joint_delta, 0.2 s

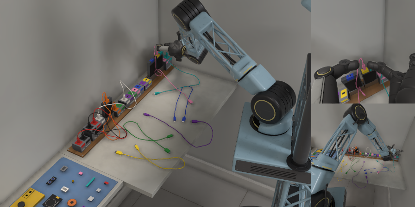R joints 25 58 -34 106 -19 -65 138, 683 -640 1041, 82 -52 -22, -57 -79 -23, 19, tips 0 -22 157, 30 125 157, 0 20 160, -30 125 157. Torso joints 593. Base. Camera 116 1435 2290, 22 -76 -61, -96 -27 -2

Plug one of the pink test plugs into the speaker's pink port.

R464452501504520684552501t500500500i500500500m500500500r500499500 B500500500
